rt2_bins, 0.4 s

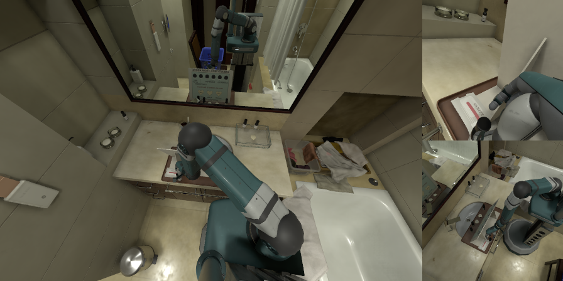R 329 447 887, -19 33 -93, 88 48 0, 25, tips 15 19 124, 15 75 125, 6 43 74. Base. Head 8 55. Camera 12 183 1754, 57 8 -82, 14 -99 0

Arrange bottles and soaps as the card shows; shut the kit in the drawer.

0 128 129 114 129 128 128 216 128 135 128 128 123 128 128 128 128 128 128 128 128 128
